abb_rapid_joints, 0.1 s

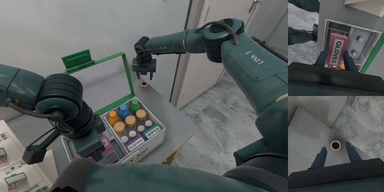R joints 90 25 -119 56 -87 59 62, 640 -258 75, 22 -13 -97, -47 -88 1, 54. L joints 120 14 -120 126 -76 57 23, 296 36 177, 0 0 -100, 97 24 0, 42. Torso joints 426. Base. Head -22 47. Camera 103 -30 553, 63 -26 -73, -38 -92 0
T_ROB_R: MoveAbsJ [90.0,24.8,-118.8,55.9,-87.3,59.1,62.1], vmax, fine, tool0;
T_ROB_R: g_MoveTo 54.4;
T_ROB_L: MoveAbsJ [120.4,14.1,-120.3,125.9,-75.6,56.6,23.0], vmax, fine, tool0;
T_ROB_L: g_MoveTo 42.3;
Set_torso [425.7];
Set_base [0.0,0.0,0.0];
Set_head [-22.5,47.1];

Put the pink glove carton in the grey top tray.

T_ROB_R: MoveAbsJ [89.1,24.4,-118.9,55.2,-87.4,58.5,62.1], vmax, fine, tool0;
T_ROB_L: MoveAbsJ [119.8,13.5,-120.8,125.5,-76.2,56.2,23.5], vmax, fine, tool0;
T_ROB_L: g_MoveTo 37.6;
Set_base [0.0,0.1,0.0];
Set_head [-22.4,47.1];
